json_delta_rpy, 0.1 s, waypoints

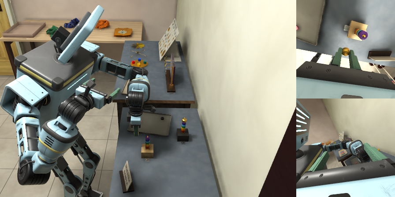R 411 -158 461, 5 100 -7, 99 -5 -14, 110. L 487 -23 127, 0 0 -100, 37 -93 0, 23. Base. Camera 900 -931 1014, -30 77 -56, 93 37 1

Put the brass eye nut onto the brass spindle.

{"right": {"position": {"x": -0.3, "y": 0.5, "z": 1.0}, "rotation": {"roll": 0.0, "pitch": 0.0, "yaw": -0.1}}, "left": {"position": {"x": 38.1, "y": -12.1, "z": 29.4}, "rotation": {"roll": 0.0, "pitch": 0.1, "yaw": 11.1}, "grip": 0.00}, "base": {"forward": -0.6, "left": 0.0, "turn_left": 0.0}}
